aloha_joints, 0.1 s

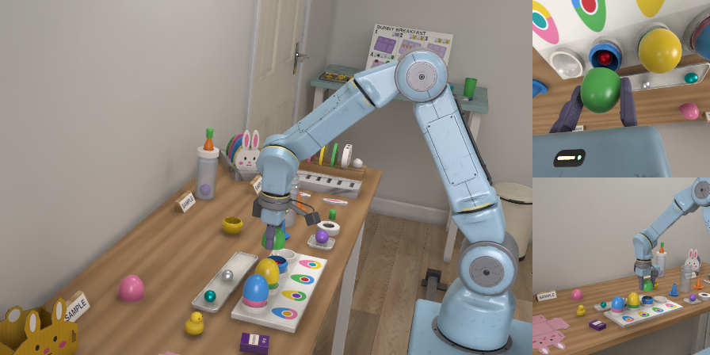R joints 4 24 12 112 -21 51 0, 509 40 95, 0 -1 -100, 2 100 -1, 51. Torso joints 478. Base. Camera 209 1391 750, 22 -91 -34, -96 -27 10
[0.077, 0.424, 0.215, 1.963, -0.371, 0.892, 0.001, 0.72, 0.478, 0.000, 0.000, 0.000]

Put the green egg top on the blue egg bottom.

[0.074, 0.429, 0.214, 1.977, -0.368, 0.874, 0.010, 0.71, 0.478, 0.000, 0.000, 0.000]
